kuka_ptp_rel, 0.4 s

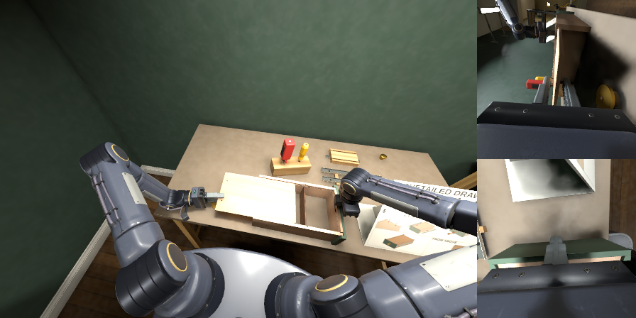R joints 56 48 51 112 -87 68 -44, 405 -366 881, -1 -26 -97, -100 2 0, 0. L joints 42 67 2 104 58 74 -85, 383 145 880, 21 -98 0, 0 0 -100, 22. Torso joints 575. Base. Camera 48 12 1583, 62 11 -78, 17 -99 0

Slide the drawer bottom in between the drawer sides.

R: PTP_REL {A1 0.01, A2 -0.03, A3 0.02, A4 -0.03, A5 0.06, A6 0.01, A7 -0.06}
R: GRIP(0.4)
L: PTP_REL {A1 -5.39, A2 -10.02, A3 -5.21, A4 1.42, A5 -0.72, A6 -6.24, A7 6.71}
L: GRIP(0.0)
